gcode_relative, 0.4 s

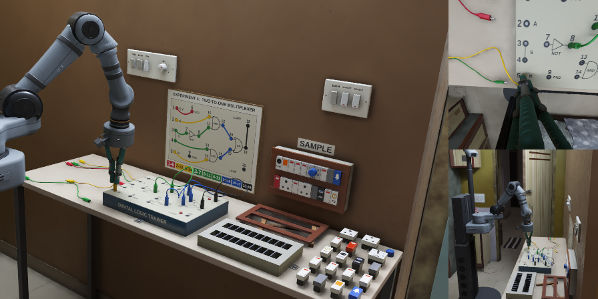R 501 -76 92, 6 12 -99, 66 -75 -5, 6. Base. Camera -688 -1132 682, 84 46 -28, 49 -87 7

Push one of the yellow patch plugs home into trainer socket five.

G91 G1 X0.0 Y-0.1 Z-1.0 A0.0 B0.0 C0.0 S0.0
